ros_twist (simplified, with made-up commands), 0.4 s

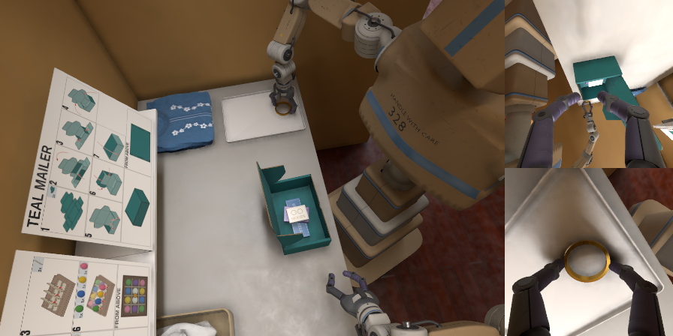R 159 -524 819, 0 0 -100, -41 91 0, 67, tips 0 -45 146, 0 38 146. L 430 166 978, -13 -70 -70, 92 -34 17, 26, tips 0 21 146, 0 -21 147. Base. Camera 643 197 1942, -17 -43 -89, -85 52 -9

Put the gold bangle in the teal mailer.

right_twist: {linear: {x: 0.012, y: 0.029, z: 0.087}, angular: {x: 0.01, y: -0.01, z: 0.05}}
right_gripper: {position: 0.052}
right_thumb: {thumb_x: 0.000, thumb_y: 0.000, thumb_z: 0.000}
right_index: {index_x: 0.000, index_y: 0.000, index_z: 0.000}
left_twist: {linear: {x: 0.000, y: -0.001, z: 0.000}, angular: {x: 0.00, y: 0.00, z: 0.00}}
left_gripper: {position: 0.026}
left_thumb: {thumb_x: 0.000, thumb_y: 0.000, thumb_z: 0.000}
left_index: {index_x: 0.000, index_y: 0.000, index_z: 0.000}
cmd_vel: {linear: {x: 0.000, y: 0.000}, angular: {z: 0.000}}
